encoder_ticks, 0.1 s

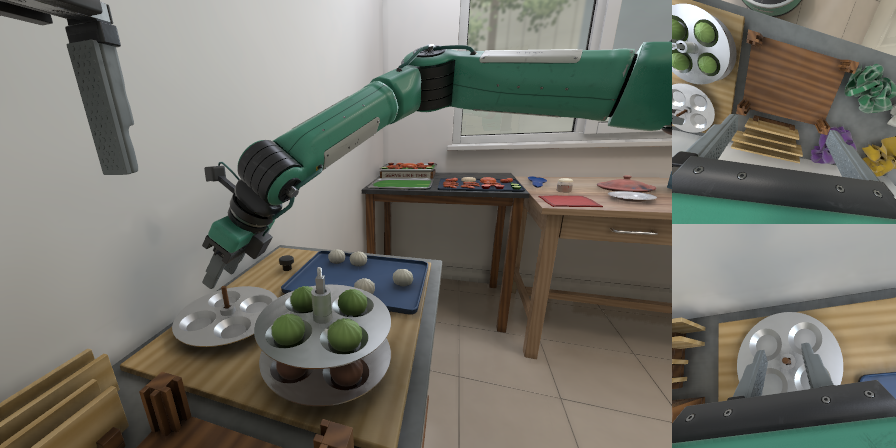R joints 101 21 -117 82 -113 55 77, 780 -106 930, 57 -3 -82, -5 -100 0, 43. L joints 113 36 -97 85 -72 99 -131, 638 205 1152, 0 0 -100, 0 100 0, 110. Torso joints 613. Base. Camera 449 302 1164, 27 -91 -31, -96 -27 -5
3193,2287,713,2979,762,2669,2923,43,3333,2457,949,3014,1226,3169,561,110,613,0,0,2048

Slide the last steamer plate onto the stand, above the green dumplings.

3163,2279,706,2966,734,2654,2940,43,3333,2456,949,3013,1226,3169,560,110,613,0,0,2048
